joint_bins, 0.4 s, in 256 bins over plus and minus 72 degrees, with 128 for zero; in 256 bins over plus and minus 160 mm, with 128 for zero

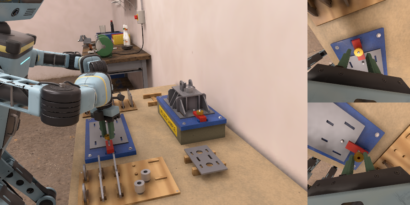R joints 100 41 -92 115 -102 85 -150, 426 -163 78, 0 0 -100, 70 -71 0, 28. L joints 91 41 -81 114 74 -92 131, 430 169 75, 0 0 -100, 86 -51 0, 46. Torso joints 447. Base. Camera 411 -1134 536, 20 92 -33, 97 -24 -7

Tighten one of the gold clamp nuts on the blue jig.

127 128 127 127 127 127 128 0 124 128 127 126 124 131 128 106 128 128 128 128
